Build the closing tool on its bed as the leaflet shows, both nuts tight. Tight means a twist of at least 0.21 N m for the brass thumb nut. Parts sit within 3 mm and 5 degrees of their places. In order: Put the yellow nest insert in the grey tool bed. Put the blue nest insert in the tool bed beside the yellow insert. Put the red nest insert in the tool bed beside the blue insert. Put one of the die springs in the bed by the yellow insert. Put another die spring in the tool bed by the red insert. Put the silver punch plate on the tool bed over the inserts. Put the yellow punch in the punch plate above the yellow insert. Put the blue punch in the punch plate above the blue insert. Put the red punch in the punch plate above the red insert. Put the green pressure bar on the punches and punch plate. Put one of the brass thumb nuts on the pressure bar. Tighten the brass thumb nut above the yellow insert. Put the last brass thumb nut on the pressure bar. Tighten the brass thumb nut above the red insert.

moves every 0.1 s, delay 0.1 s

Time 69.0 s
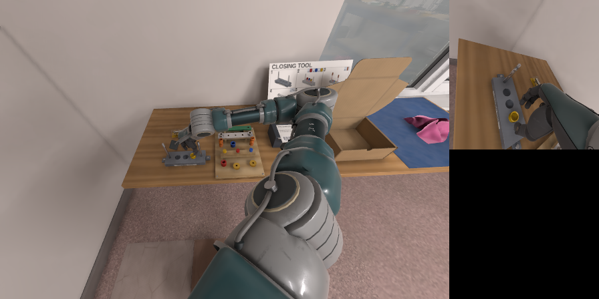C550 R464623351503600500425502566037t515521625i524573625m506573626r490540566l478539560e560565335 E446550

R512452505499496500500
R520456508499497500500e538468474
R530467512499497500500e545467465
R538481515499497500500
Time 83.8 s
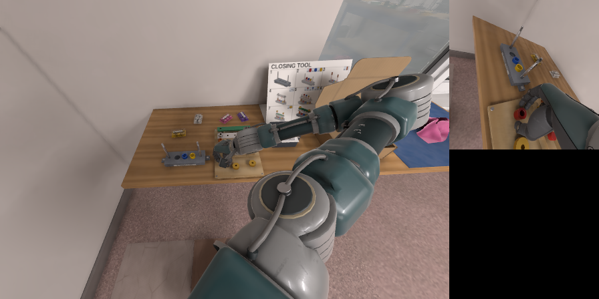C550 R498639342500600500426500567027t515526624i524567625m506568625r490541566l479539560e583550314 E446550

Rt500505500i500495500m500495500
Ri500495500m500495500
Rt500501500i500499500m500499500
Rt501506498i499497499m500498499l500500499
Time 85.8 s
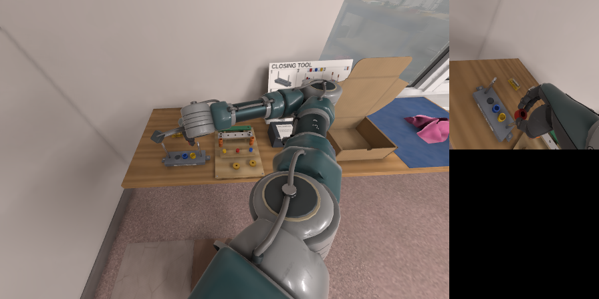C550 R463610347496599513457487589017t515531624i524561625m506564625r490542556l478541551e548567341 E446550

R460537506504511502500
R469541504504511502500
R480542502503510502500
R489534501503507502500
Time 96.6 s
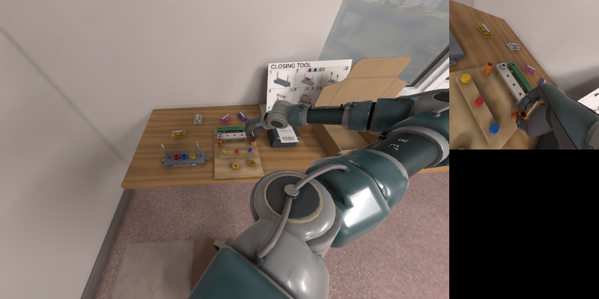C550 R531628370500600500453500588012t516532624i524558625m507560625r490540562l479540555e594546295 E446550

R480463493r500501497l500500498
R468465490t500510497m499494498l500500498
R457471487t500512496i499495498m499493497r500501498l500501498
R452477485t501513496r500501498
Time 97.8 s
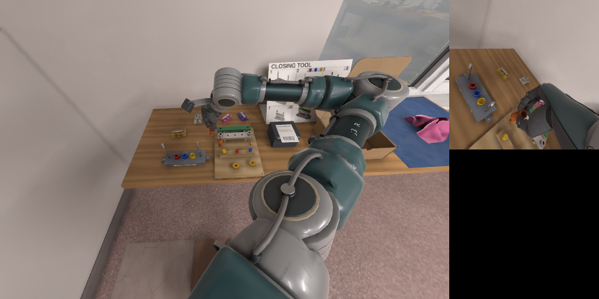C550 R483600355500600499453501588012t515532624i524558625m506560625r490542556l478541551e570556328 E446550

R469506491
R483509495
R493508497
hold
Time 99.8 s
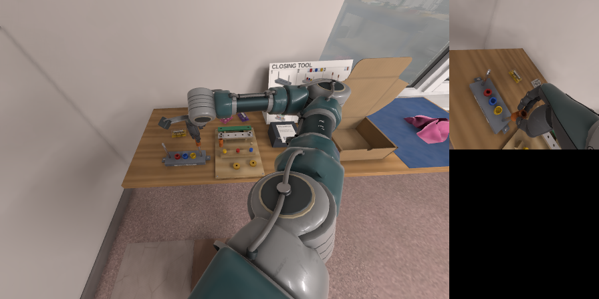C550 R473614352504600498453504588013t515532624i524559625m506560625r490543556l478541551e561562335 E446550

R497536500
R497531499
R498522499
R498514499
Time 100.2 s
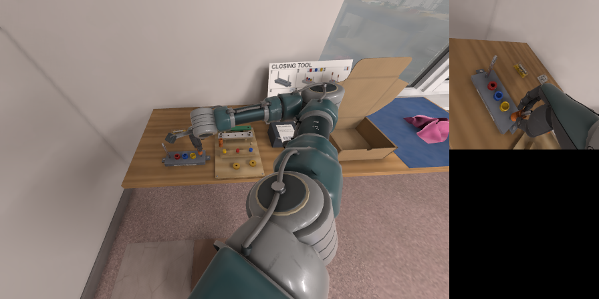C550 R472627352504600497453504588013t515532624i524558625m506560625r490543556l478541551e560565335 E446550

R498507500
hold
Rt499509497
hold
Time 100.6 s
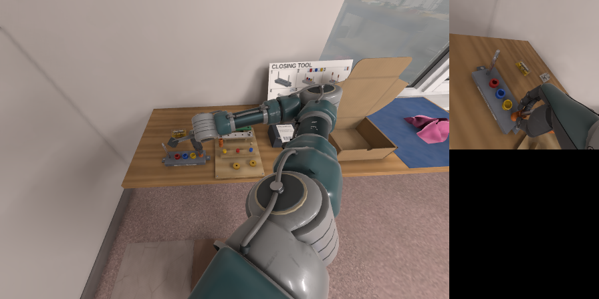C550 R472630352503600498453504588013t515532624i524558625m506560625r490543556l478541551e560565335 E446550

Rt499507498i499498499m500496498
R497502499t500502500i500499500m500499500
Rt501499500i500501500m500501500
Rt501499500i500501500m500501500
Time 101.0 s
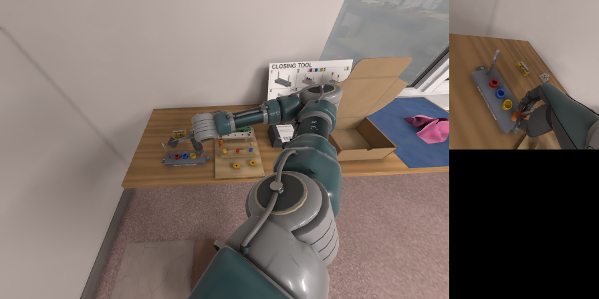C550 R472630352503600498453504588014t514531624i524559625m506561626r490543556l478541551e560565335 E446550

Rt501498500i500502500m500502500
Rt500498500i500503500m500502500
Rt500495500i500507500m500506500r500499501l500499501
Rt500493500i500509500m500508499r500497503l501498503
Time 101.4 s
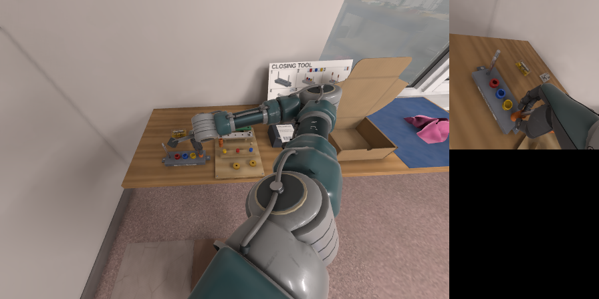C550 R472630352503600498453504588018t515529624i524561625m506563626r490543556l478541551e560565335 E446550

Rt500496500r500498506l501498505
Rt500498500r500499504
R498500500r500500503
R499490500r500500502l500500502
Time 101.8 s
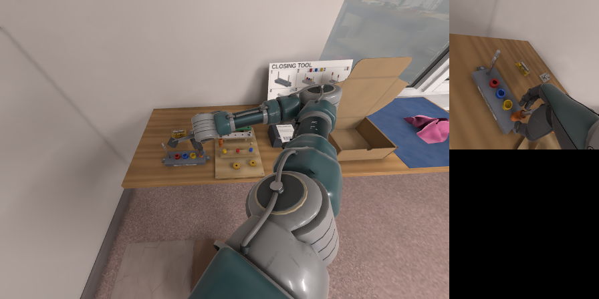C550 R472630352503600498453504588032t515523624i524570625m506571625r490540561l479539556e560565335 E446550

R502480502r500500502
R511476509500500500500r500500502l500500502
R523478517500500501500r500500502l500500502
R534486525r500500502
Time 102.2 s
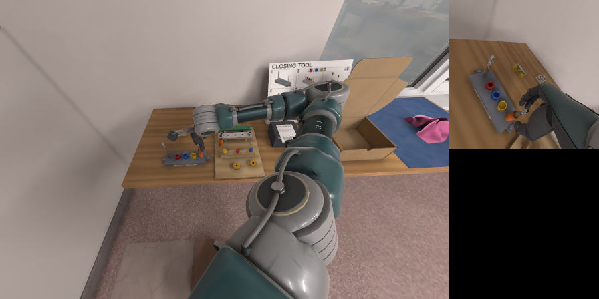C550 R476621355503600498453503588032t515523624i524570625m506571625r490540564l479539558e567559331 E446550

R539494529501500501500r500500502e544469462
R535504527501500501500
R527510521501500501500
R515514512
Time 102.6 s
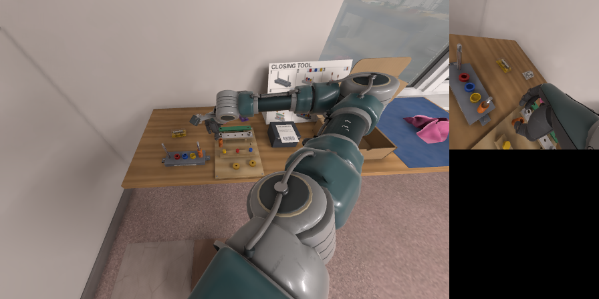C550 R491619366501600499453501588032t515523624i524570625m506571625r490540566l478539559e577551322 E446550

R504513505
R498509501
hold
hold
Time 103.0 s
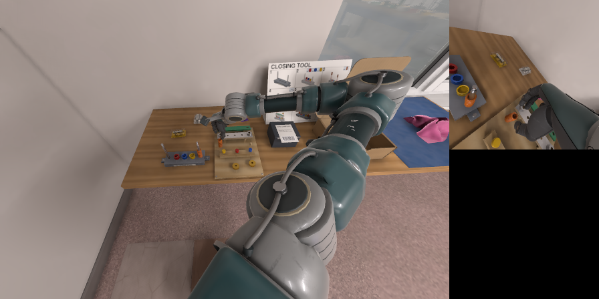C550 R494623369501600500453501588032t515523624i524570625m506571625r490540566l478539559e577551321 E446550

hold
hold
R498503499
hold
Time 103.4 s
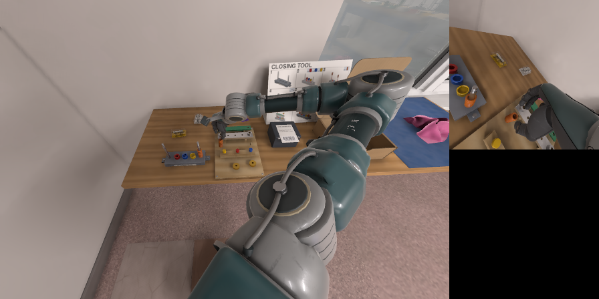C550 R495623369501600500453501588032t515523624i524570625m506571625r490540566l478539559e578551321 E446550

hold
hold
hold
R497502498
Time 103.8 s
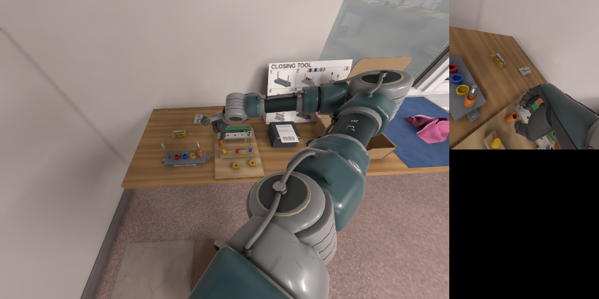C550 R495623369501600500453501588032t515523624i524570625m506571625r490540566l478539559e577551321 E446550

hold
R497502498
hold
hold
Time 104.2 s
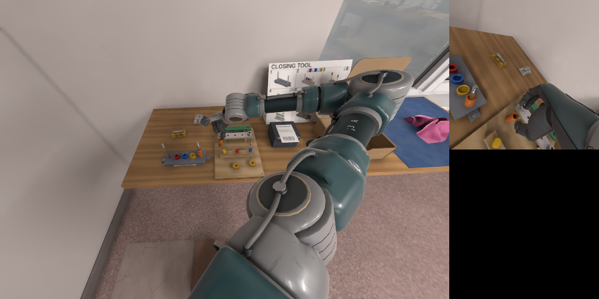C550 R495623368501600500453501588032t515523624i524570625m506571625r490540566l478539559e577551321 E446550

R497511499t500502500i500498500m500498500
R497519499t500503500i500499500m500499500
R497522499t500507499i499497500m500497500r500500498l501500499
R497520499t500501500i499500500m501500500r499500500l500500501
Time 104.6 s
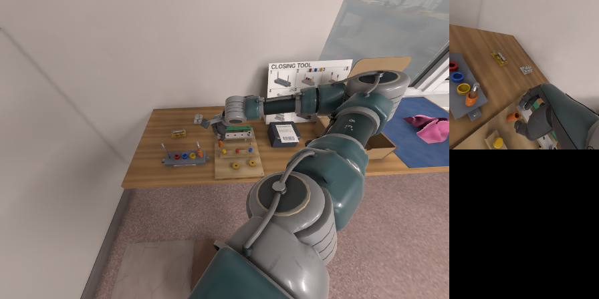C550 R494627368501600500453501588029t515525624i524569625m506570625r490540566l478539559e576552322 E446550

R497517499t500504499i500497499m500498499r500500499l501500500
R498512499t500498500i501500500m500499500r500500501l500500501
R498507499t500498501
Rm500500501
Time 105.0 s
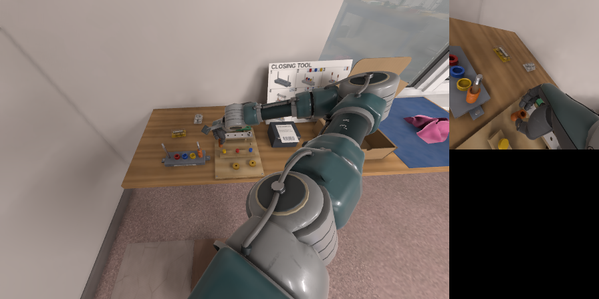C550 R494633368501600500453501588025t515528624i524567625m506568625r490540566l479539559e575553323 E446550

hold
hold
hold
hold
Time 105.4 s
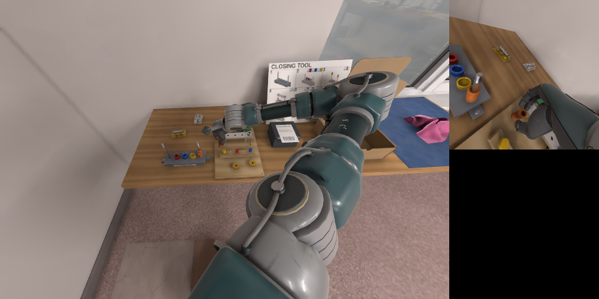C550 R494633369501600500453501588027t515526625i524568625m506568625r490540566l479539560e575553324 E446550

hold
Rt500507500i500496500m500495500
hold
Rt500506500i500495500m500495500
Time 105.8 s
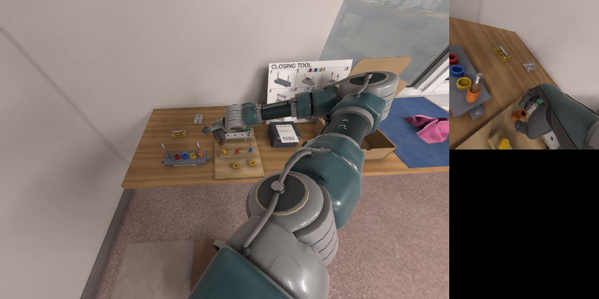C550 R494633369501600500453501588022t515529625i524566625m506565625r490540566l479539560e575553324 E446550

Rt500506500i500495500m500495500
Rt500501500i500495500m500499500
Ri500495500
Rt500504499i499500500m500498499
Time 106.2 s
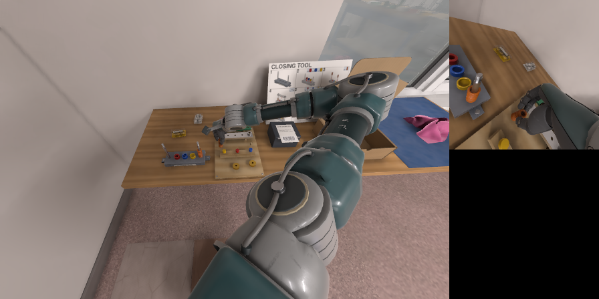C550 R494633369501600500453501588015t515532625i524560626m506563626r490540566l479539560e575553324 E446550

Rt501511497i499499499m500495498r500500499l500500499
Rt501515496i499497499m500493498r500500497l501500497
Rt501513496i499495498
R497496498m500493497r500500497l501501497
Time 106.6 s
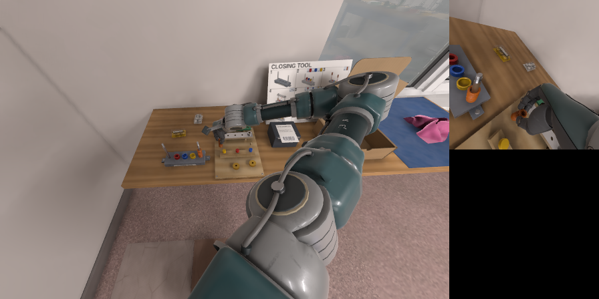C550 R494633369501600500453501588012t515534625i524561626m506563626r490540564l479539558e575553324 E446550

R497485498m500492497r500500497l501500497
R495473498r500500497l500500498
R492465497r500500497l500500498
R482463494
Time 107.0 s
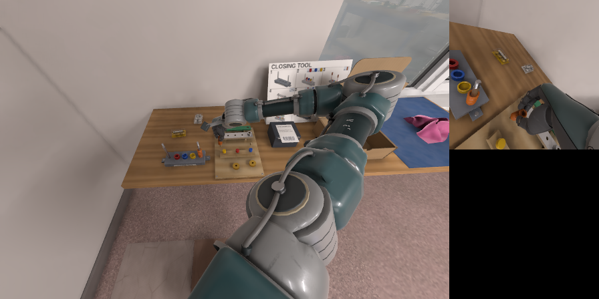C550 R494624368501600500453501588012t515534625i524560625m506563626r490540560l479539555e577551322 E446550

R469465490r500501497l500501498
R458471487t500512496l500501498
R452477486t500514496i499494499m499491497
R450481485499499499500t500515495i499494498m499491496r499501499l500501499
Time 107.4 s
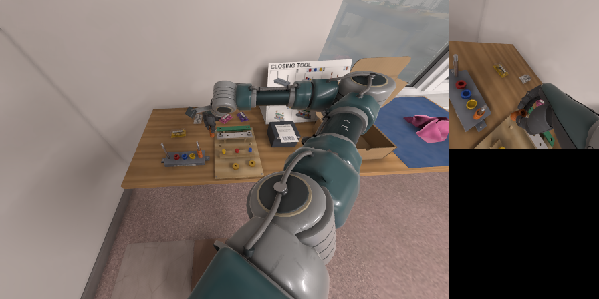C550 R481609364500600500453500588012t515534625i524560625m506563626r491541557l479541552e567557330 E446550

R450485485l500501499
R450487484499500499500t501515495m500491496r499501499
R450490484r500501499
R450492484500500499500e467508512
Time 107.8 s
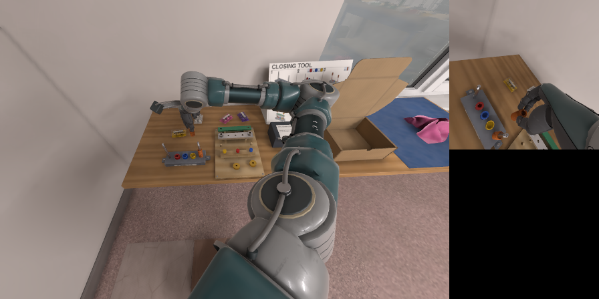C550 R462602357501600499453502588011t515535625i524560625m506562626r490542556l478542551e547567341 E446550

R450495485e468502510
R454498486e471502506
R461502488e479505503
R472506491e493502501
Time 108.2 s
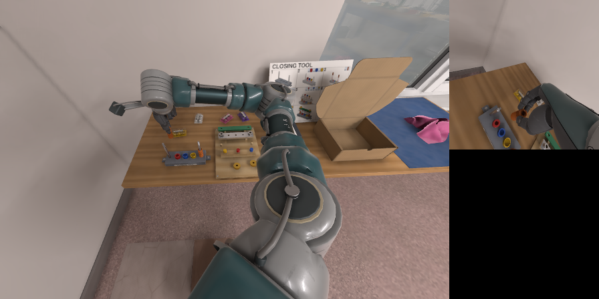C550 R443600351502600499453502588011t515535625i524560625m506562626r490542556l478542551e527571345 E446550

R484509495e505502499
R493507498e514500498
R497505500
R498503500
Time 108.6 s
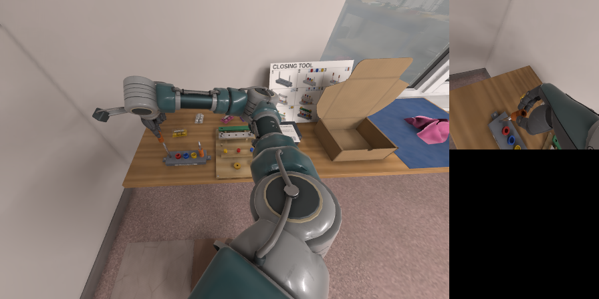C550 R438602349502600499453502588011t515535625i524560625m506562626r490542556l478542551e523572345 E446550

hold
hold
hold
hold
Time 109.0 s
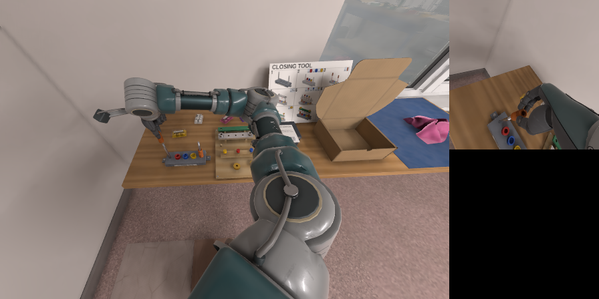C550 R437602349502600499453502588011t515534625i524560625m506562626r490542556l478542551e523572345 E446550

hold
hold
hold
R499501501
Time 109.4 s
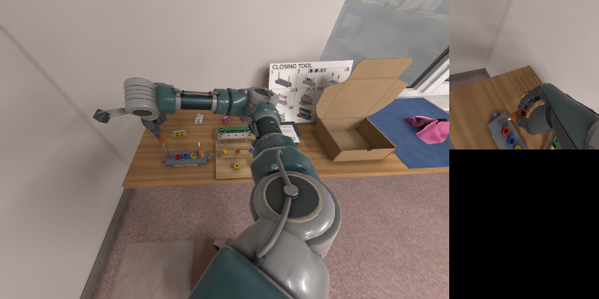C550 R437602349502600499453502588011t515534625i524560625m506562626r490542556l478542551e523572345 E446550

hold
hold
hold
R498508500500500498500
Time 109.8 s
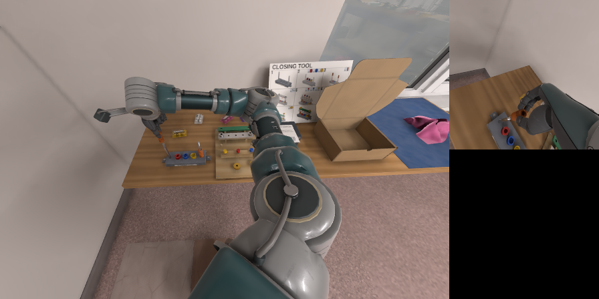C550 R438602350502600499453502588011t515535625i524560625m506562626r490542556l478542551e523572345 E446550

R498513500500500497500
R497515500
R497514500
R498520499
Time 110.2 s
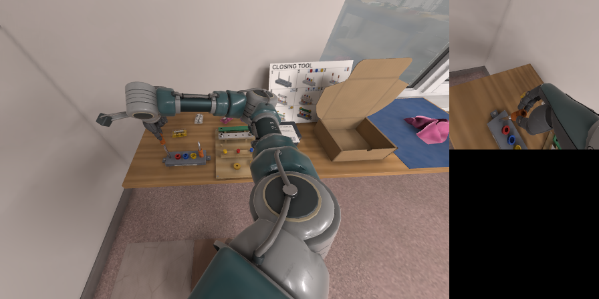C550 R438606350504600499453503588011t515535625i524560625m506562626r490542556l478542551e523574345 E446550

R498527499
R498534500
R498538500
R498536500
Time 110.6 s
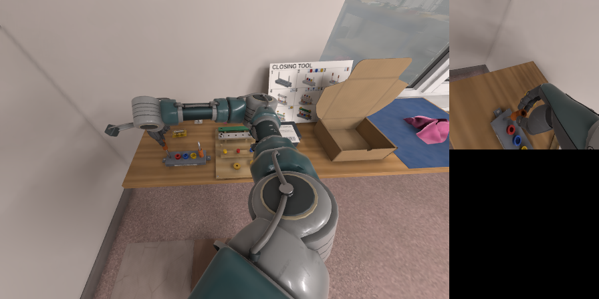C550 R438618350505600499453503588011t515534625i524560625m506562626r490542556l478542551e524579344 E446550

R498531500
R498522500e519498499
R498514500
hold
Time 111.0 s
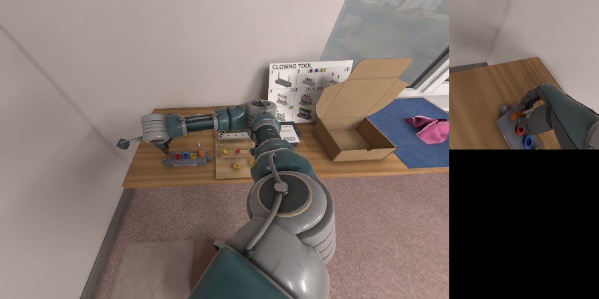C550 R438628350505600499453503588011t515534625i524560625m506562625r490542556l478542551e525581343 E446550

hold
hold
Rt500508498i499497499m500496498
Rt500499500i500499500m500499500
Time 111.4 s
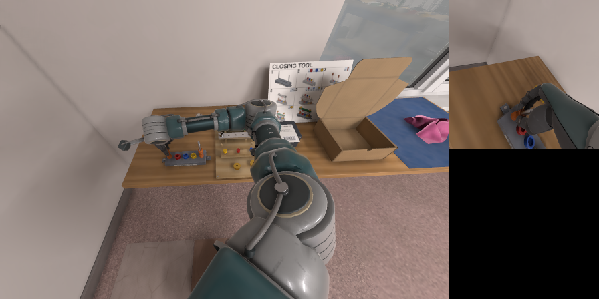C550 R437629350504600499453503588011t515534625i524560625m506562625r490542556l478542551e525581343 E446550

R498502500i500501500m500501500
Rt500499500i500502500m500502500
Rt500499500i500503500m500502500
Rt500498500i500503500m500503500
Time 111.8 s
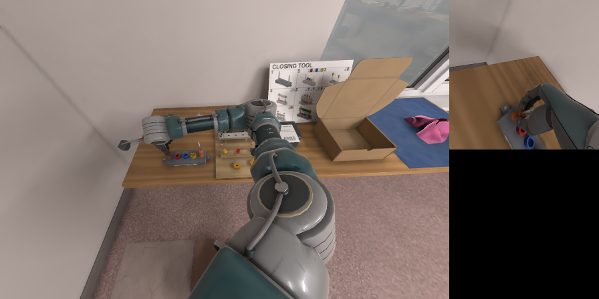C550 R437629350504600499453503588016t515532625i524561625m506564626r490542556l478542551e525581343 E446550

Rt500491499i500508500m500507499r500500503l500500502
Rt500486499i500514500m500512499r500499504l500499503
Rm500510500r500497505l501497504
Rr500499506l501498505
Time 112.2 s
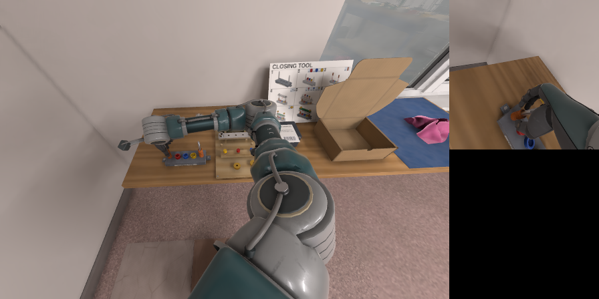C550 R437629350504600499453503588037t515521624i524573625m506574625r490541559l478541553e525581343 E446550

Rl500500503
R499502500r500501503l500500503
R499495500r500500502
R499483500500501500500
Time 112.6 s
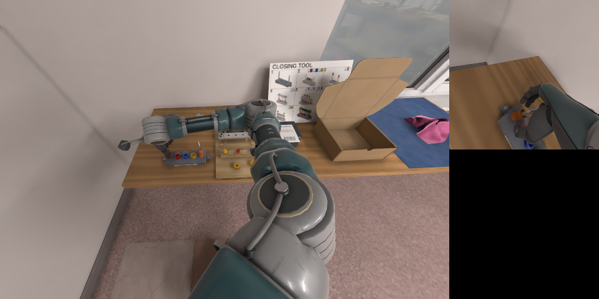C550 R438629350504600499453503588045t515517624i524577625m506577625r490541565l478539558e525581343 E446550

R505472503500503500500l500500501
R516467508500505500500
R529471513500506500500
R540479517500507500500
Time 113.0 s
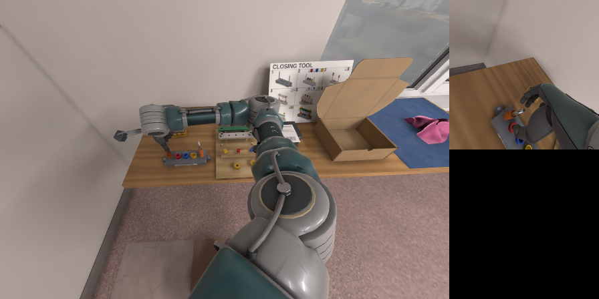C550 R443617352504600499457502590045t515517624i524577625m506577625r490540566l478539559e531575344 E446550

R546489520500508500500
R548496521500508500500
R548502521500507500500
R548506521500507500500
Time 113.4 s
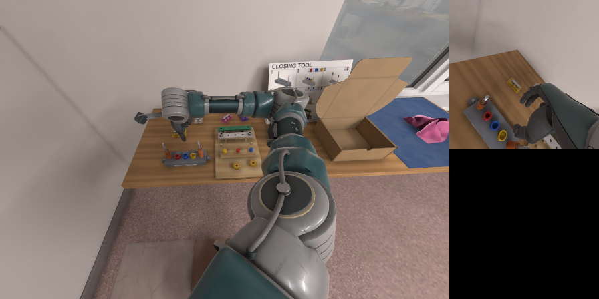C550 R462612361503600499468502595045t515517624i524577625m506577625r490540566l478539559e550568340 E446550

R547509521500507500500
R547511521500507500500
R547513520500507500500
R547515520500508500500
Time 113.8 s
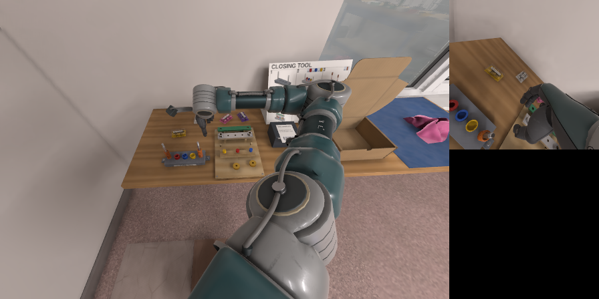C550 R483615370502600499477502597045t515517624i524577625m506577625r490540566l478539559e567558331 E446550

R546517520500508500500e535472469
R545519521500507500500e530476471
R541519519500507500500e525479474
R535519515500506500500
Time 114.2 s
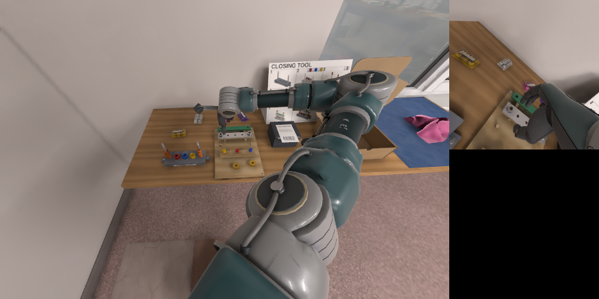C550 R503622378501600499488501599045t515517624i524577625m506577625r490540566l478539559e576551322 E446550

R524518510500504500500
R511515506
R502511501500501499500
R498507500500501499500
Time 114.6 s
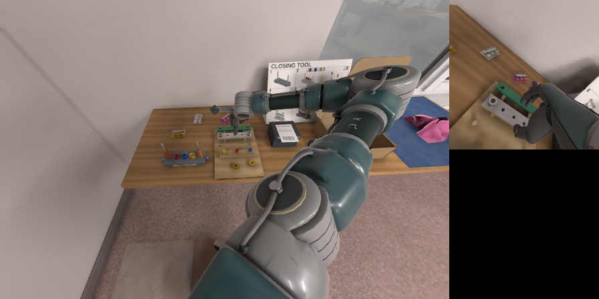C550 R512628383500600499493501600045t515517624i524577625m506577625r490540566l478539559e577549320 E446550

hold
hold
hold
hold
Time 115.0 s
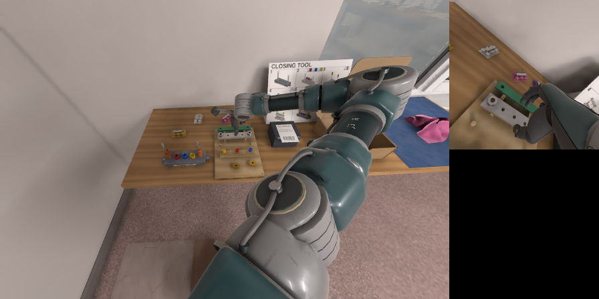C550 R512629383501600499494501600045t515517624i524577625m506577625r490540566l478539559e578549320 E446550

hold
hold
hold
hold
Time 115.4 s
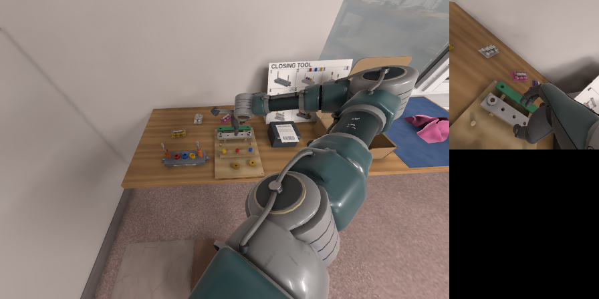C550 R512629383500600499494501600045t515517624i524577625m506577625r490540566l478539559e578549320 E446550

R496502498
hold
hold
hold
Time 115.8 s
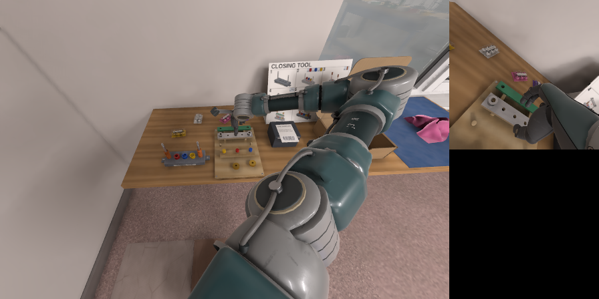C550 R512629382500600499494501600045t515517624i524577625m506577625r490540566l478539559e578549320 E446550

R497510499
R497518499
R497522499
R498520499
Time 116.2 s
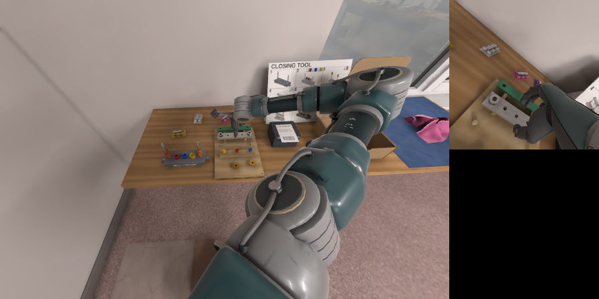C550 R512633382500600499494501600045t515517624i524577625m506577625r490540566l478539559e576550322 E446550

R498516499
R498512499
hold
hold
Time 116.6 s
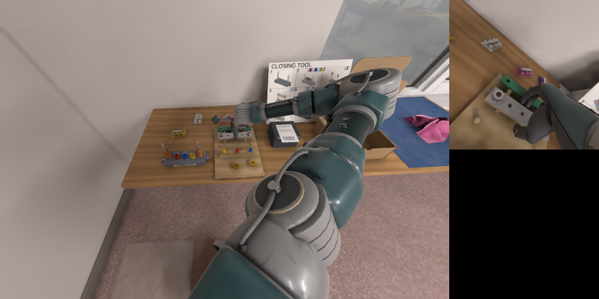C550 R512638382500600499494501600044t515517624i524577625m506576625r490540566l478539559e575551323 E446550

R498503499
Rm501501500
hold
hold
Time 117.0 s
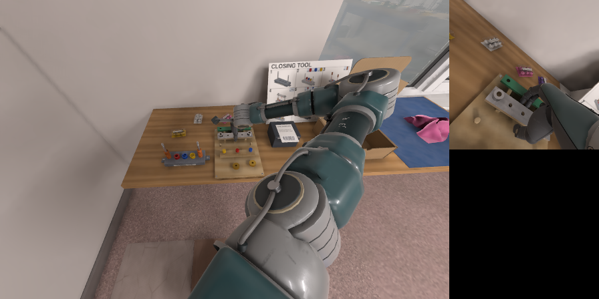C550 R512639382501600499494501600044t515517624i524577625m506576625r490540566l478539559e575551323 E446550

hold
Rt500505500i500496500m500496500
hold
Ri500496500m500495500
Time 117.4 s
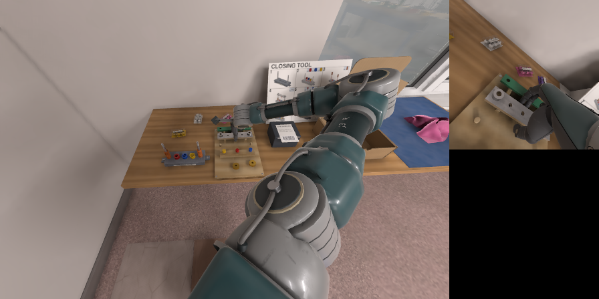C550 R512639382501600499494501600040t515519624i524575625m507574625r490540566l478539559e575551323 E446550

Rt500503500i500496500m500495500
Rt500503500i500496500m499500500
Rt500503500i500496500m500501500
Rt500501500i500501500m500499500
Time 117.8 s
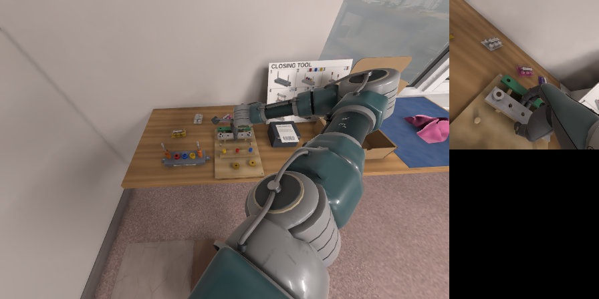C550 R512639382501600499494501600034t515522624i524571625m506571625r490540566l478539559e575551323 E446550

Rt501508499i499497500m500494499r500500499l501500499
Rt501517496i499492498m500490497r500500497l501500497
Rt502522494i499489497m499489496
R497496499r500500497l501500497
